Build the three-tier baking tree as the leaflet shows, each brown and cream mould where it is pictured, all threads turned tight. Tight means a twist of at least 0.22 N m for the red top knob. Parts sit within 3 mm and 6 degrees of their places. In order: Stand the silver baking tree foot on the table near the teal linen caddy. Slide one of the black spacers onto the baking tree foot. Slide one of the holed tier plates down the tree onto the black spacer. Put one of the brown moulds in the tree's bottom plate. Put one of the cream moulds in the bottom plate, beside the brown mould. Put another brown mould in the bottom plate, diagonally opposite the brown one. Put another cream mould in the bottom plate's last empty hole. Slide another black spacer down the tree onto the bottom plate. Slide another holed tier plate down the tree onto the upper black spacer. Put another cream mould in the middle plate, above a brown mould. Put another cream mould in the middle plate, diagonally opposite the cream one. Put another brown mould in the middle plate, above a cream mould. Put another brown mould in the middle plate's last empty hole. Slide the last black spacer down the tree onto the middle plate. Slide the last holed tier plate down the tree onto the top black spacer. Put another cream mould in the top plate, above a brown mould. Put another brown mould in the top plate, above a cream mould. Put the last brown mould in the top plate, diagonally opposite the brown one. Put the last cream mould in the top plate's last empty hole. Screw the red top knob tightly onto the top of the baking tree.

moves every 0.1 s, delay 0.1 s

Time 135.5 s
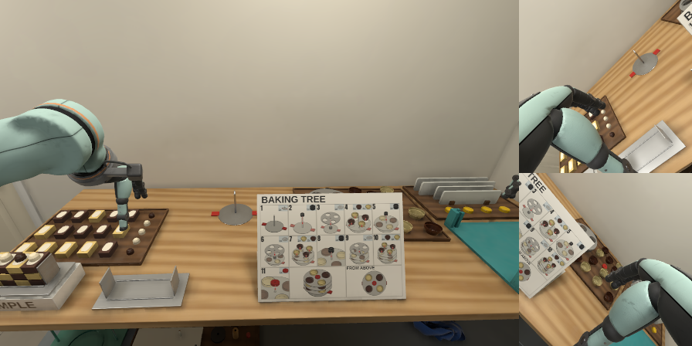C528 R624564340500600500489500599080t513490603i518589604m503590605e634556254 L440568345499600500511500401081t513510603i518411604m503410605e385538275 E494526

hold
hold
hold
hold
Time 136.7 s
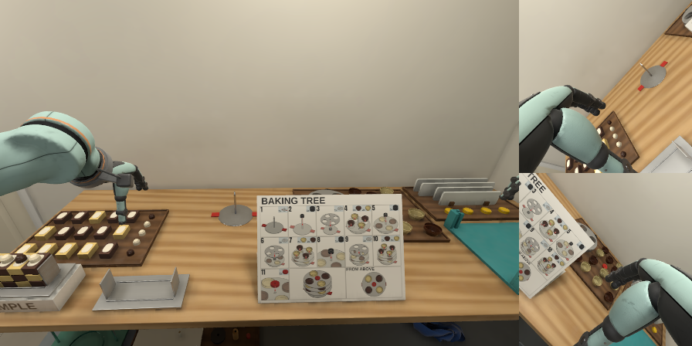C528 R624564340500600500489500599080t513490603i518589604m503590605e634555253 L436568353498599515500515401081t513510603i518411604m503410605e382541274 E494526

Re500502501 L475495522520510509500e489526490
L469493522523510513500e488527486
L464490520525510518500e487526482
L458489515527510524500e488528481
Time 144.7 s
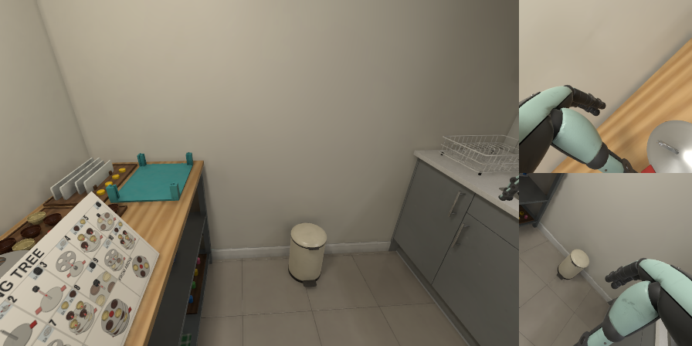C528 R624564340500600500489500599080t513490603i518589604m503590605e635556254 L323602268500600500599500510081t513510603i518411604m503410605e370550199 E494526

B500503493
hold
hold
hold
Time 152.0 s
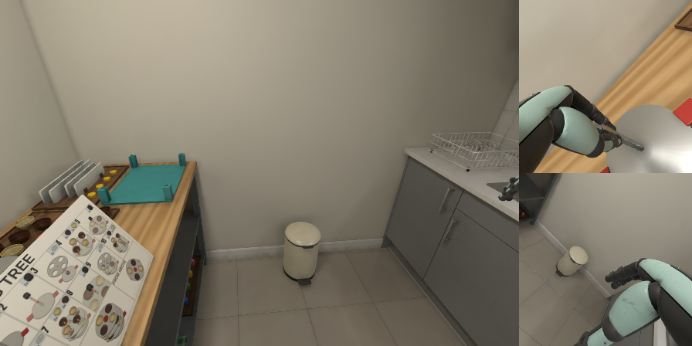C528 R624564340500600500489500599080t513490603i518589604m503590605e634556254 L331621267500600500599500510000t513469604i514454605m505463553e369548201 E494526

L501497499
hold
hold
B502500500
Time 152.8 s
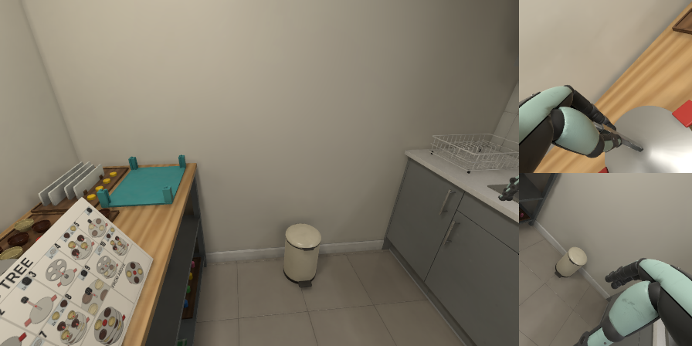C527 R624564341500600501489499599080t513490603i518589604m503590605e634556255 L331621268500600501599500510000t513469604i514454605m505463553e369549202 E494526

B536500500
B542500500
B549500500
B554500501
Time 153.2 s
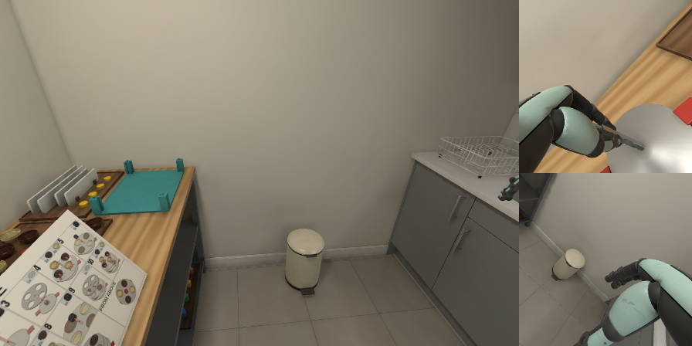C528 R624564340500600500489500599080t513490603i518589604m503590605e634556252 L331621267500600500599500510000t513469604i514454605m505463553e370548199 E494526

B558500501
B562500500
B566500500
B568500500
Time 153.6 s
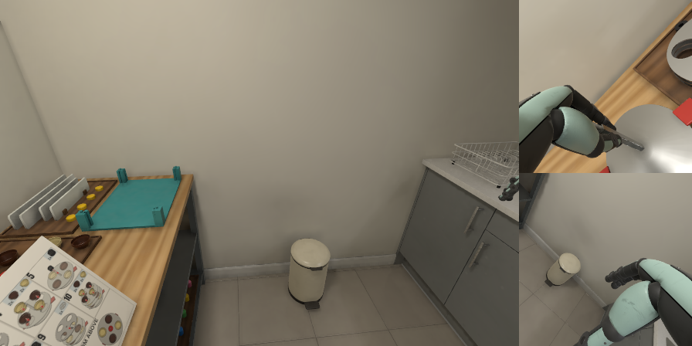C528 R624564340500600500489500599080t513490603i518589604m503590605e635556251 L331621267500600500599500510000t513469604i514454605m505463553e370548198 E494526

B570500500
B571500501
B571500501
B570500500
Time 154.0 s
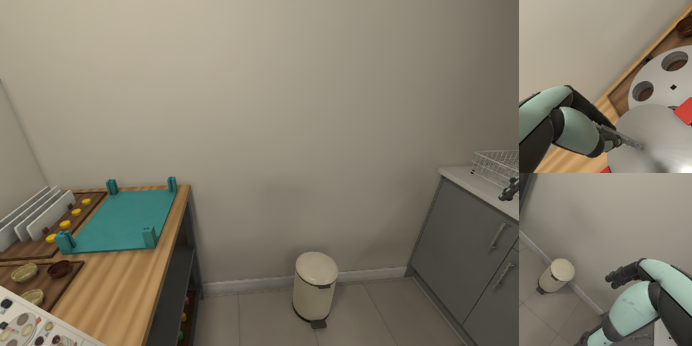C528 R624564340500600500489500599080t513490603i518589604m503590605e635556250 L331621267500600500599500510000t513469604i514454605m505463553e370548197 E494526

B567500500
B566500501
B563500501
B558500500
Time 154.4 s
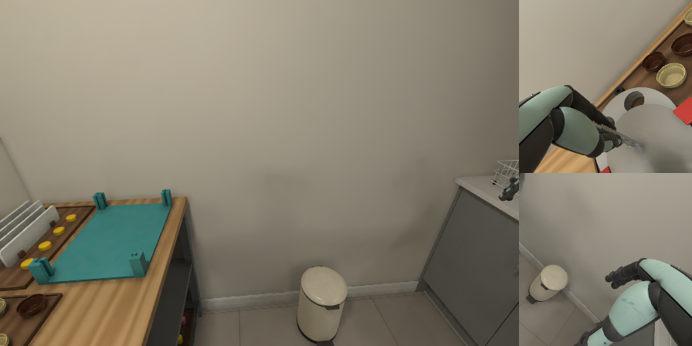C528 R624564340500600500489500599080t513490603i518589604m503590605e635556250 L331621267500600500599500510000t513469604i514454605m505463553e370548197 E494526

B554500500
B549500500
B543500500
B537500500
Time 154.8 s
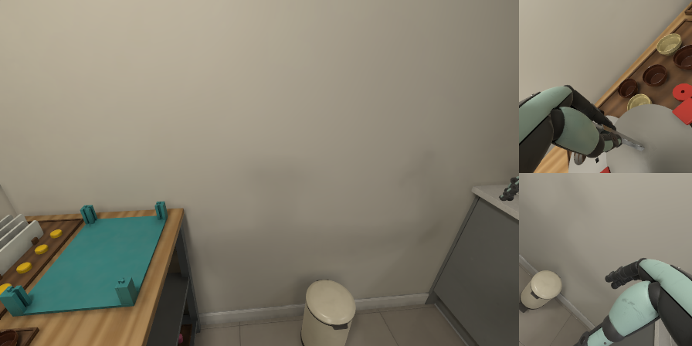C528 R624564340500600500489500599080t513490603i518589604m503590605e635556250 L331621266501600500599500510000t513469604i514454605m505463553e370548197 E494526

B530500500
B523500501
B516500501
B508500500
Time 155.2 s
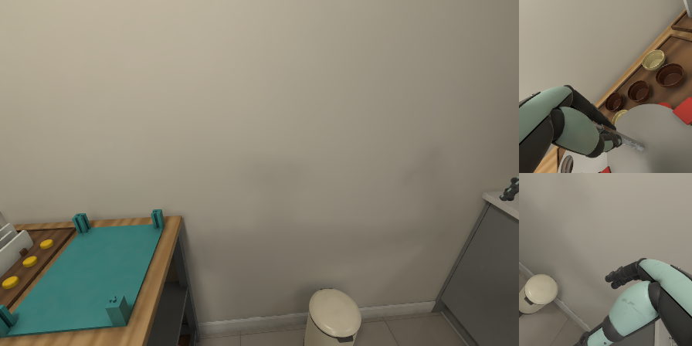C528 R625564340500600500489500599080t513490603i518589604m503590605e635556251 L331621266500600500599500510000t513469604i514454605m505463553e370548199 E494526

hold
hold
hold
hold
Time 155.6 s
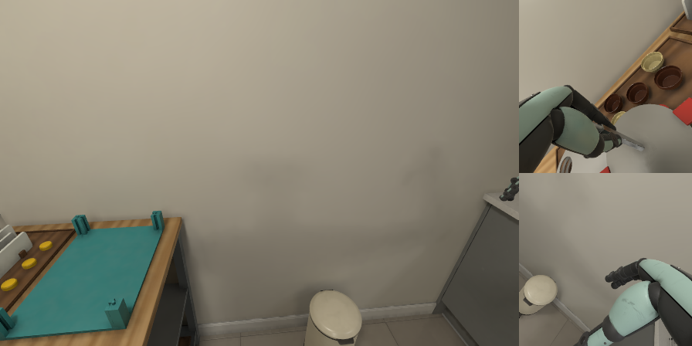C528 R624564340500600500489500599080t513490603i518589604m503590605e634556254 L331621267500600500599500510000t513469604i514454605m505463553e369549201 E494526

hold
hold
hold
hold
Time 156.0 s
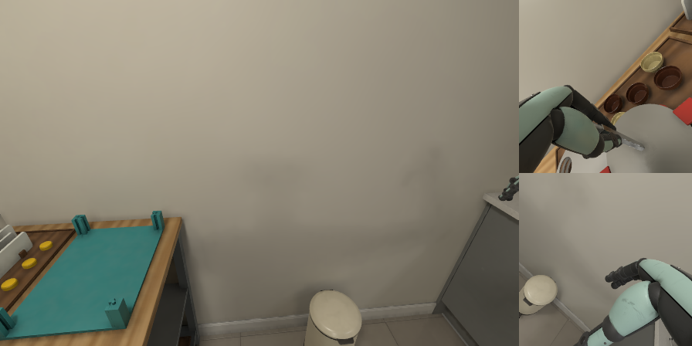C528 R624564340500600500489500599080t513490603i518589604m503590605e634556254 L331621267500600500599500510000t513469604i514454605m505463553e369548201 E494526

hold
E502501
E515505
E541512
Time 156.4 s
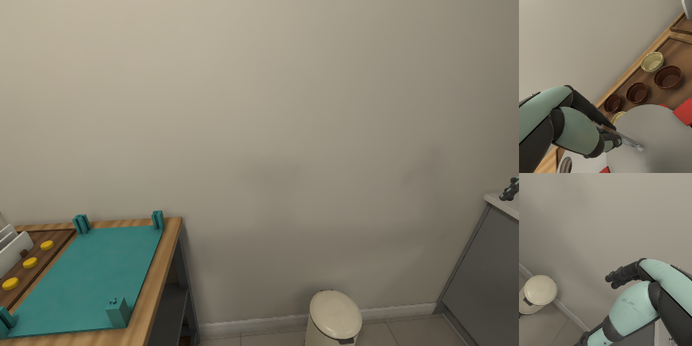C528 R625564340500600500490500599080t513490603i518589604m503590605e634556253 L331621268500600500600500510000t513469604i514454605m505463553e369548202 E494526

E573522
E604532
E629540
E645545
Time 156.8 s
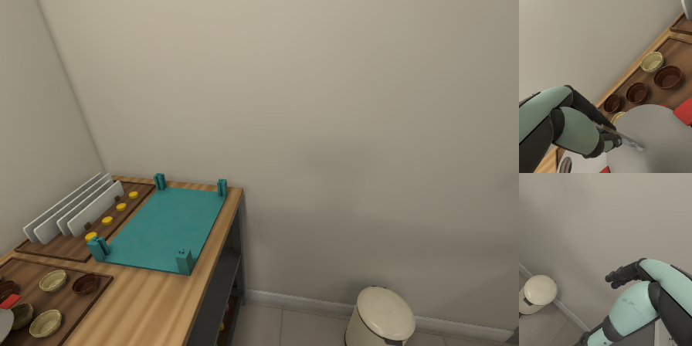C534 R655562294500600500522500597080t513490603i518589604m503590605e636553209 L354619321500600500597500477000t513469604i514454605m505463553e368546247 E513532

E650546
Lt504480491 E644544
E627539
E601531
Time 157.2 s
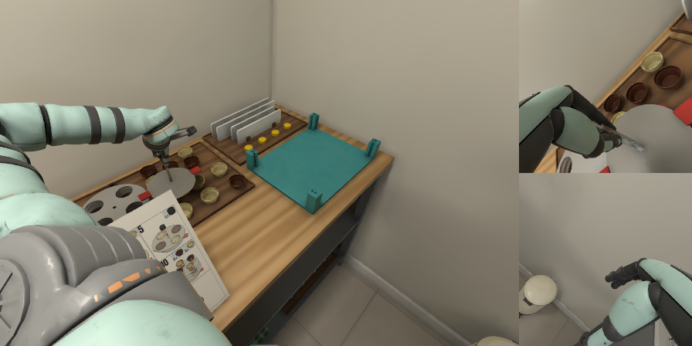C545 R664558191500600500576500565080t513490603i518589604m503590605e598549134 L439615393500600500564500423000t513469604i514454605m505463553e406542324 E550543

E567521
hold
hold
Lt501481492
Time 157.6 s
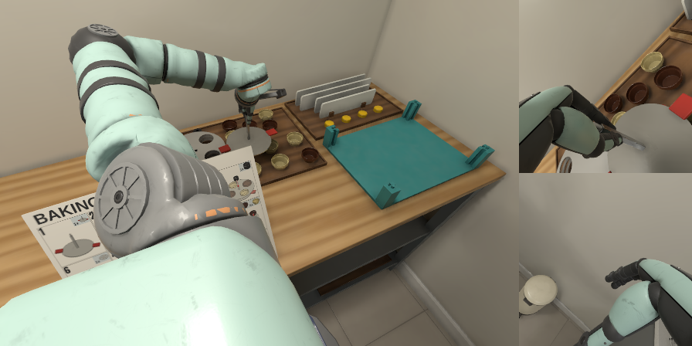C549 R646556147500600500592500540080t513490603i518589604m503590605e567548111 L489613405500600500539500408000t514468604i514454605m505463553e438540349 E567548

hold
hold
hold
hold
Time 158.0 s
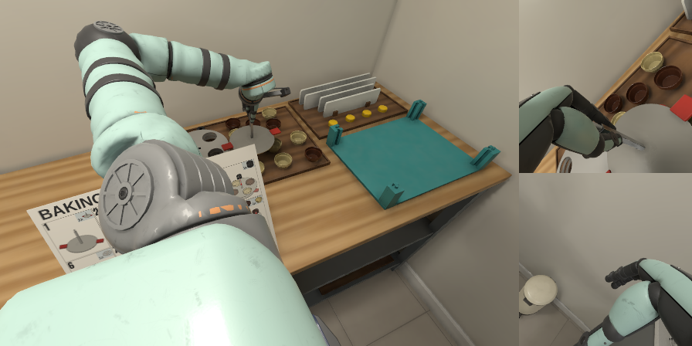C549 R645556145500600500592500539080t513490603i518589604m503590605e565548111 L490613405500600500539500408000t514468604i514454605m505463553e439540349 E567548

Le499505500
Le494513498
Le492520497
Le493523497
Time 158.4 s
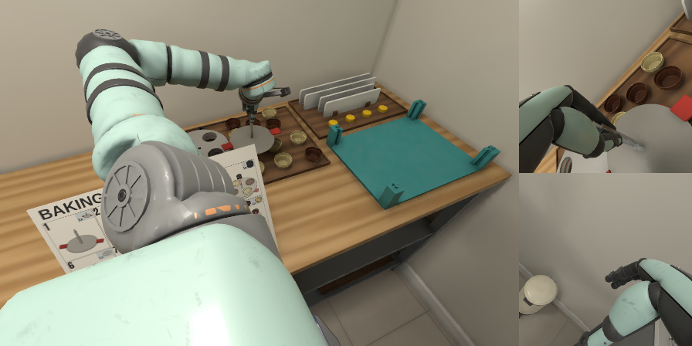C549 R645556145500600500592500539080t513490603i518589604m503590605e565548111 L490613405500600499539499408000t514468604i514454605m505463553e437543349 E567548

L501496498
L503496496e501506501
L507496494
L511497491
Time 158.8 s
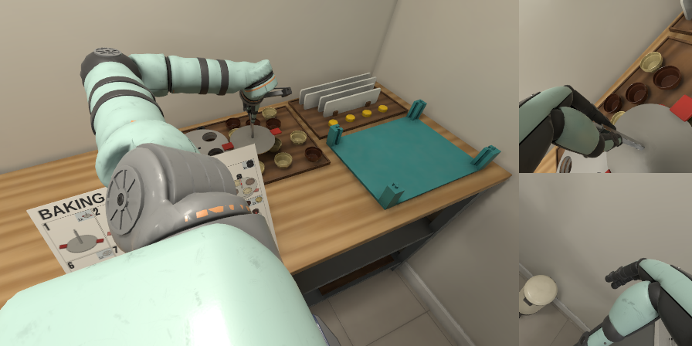C549 R645556145500600500592500539080t513490603i518589604m503590605e566548111 L491613404500600500539500408000t514468604i514454605m505463553e436550348 E567548

L516497488e513485507
L521495486e517483509
L526496482e520490510
L531496479e523490511
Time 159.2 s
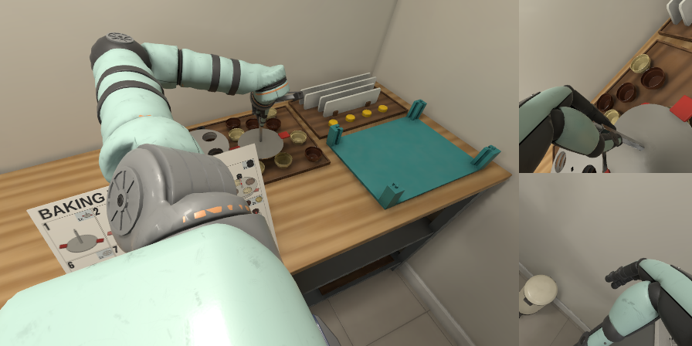C549 R645556145500600500592500539080t513490603i518589604m503590605e565548111 L499613399500600500539500408000t514468604i514454605m505463553e441545351 E567548

L533498477
L533496477
L532495477
L531496475
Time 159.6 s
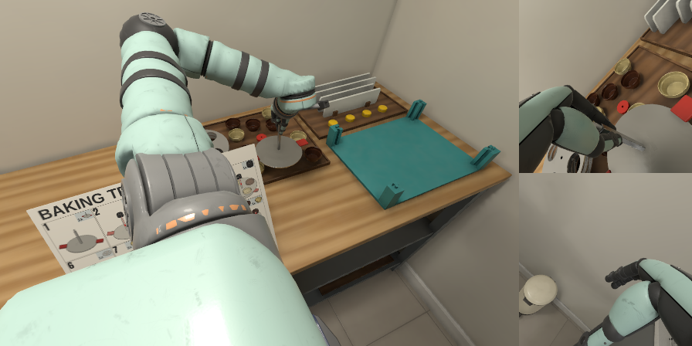C549 R645556145500600500592500539080t513490603i518589604m503590605e565548111 L513613390499600500539501408000t514468604i514454605m505463553e453540356 E567548

L531498472
L530499470e529513509
L527498468e532496508
Re499500500 L525497467e534492507
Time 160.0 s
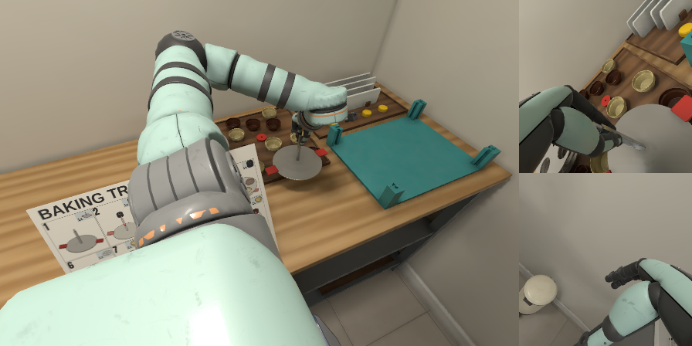C550 R645556145500600500592500539080t513490603i518589604m503590605e565547111 L527614377499600500539500408000t514468604i514454605m505463553e463548361 E567548

Re499500500 L523497466e534493505
L521500465e536496505
L520502466e537499502
L519504467e538500500
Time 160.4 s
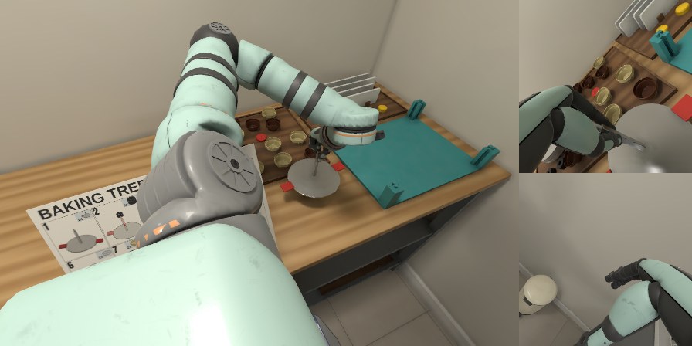C549 R645556145500600500592500539080t513490603i518589604m503590605e565548111 L537615363500600500539500408000t514468604i514454605m505463553e478546364 E567548

L515510472e533503499
L511515480e526509498
L506516487e519507498
L502514494e513503498
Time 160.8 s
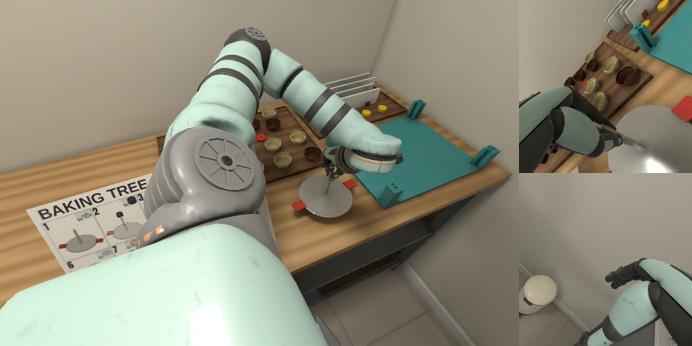C549 R645556145500600500592500539080t513490603i518589604m503590605e565548111 L543622352500600500539500408000t514468604i514454605m505463553e492548363 E567548

L499511498t501481492e507501499
L498506500e504501499
L499501500e501500500
Le501499500
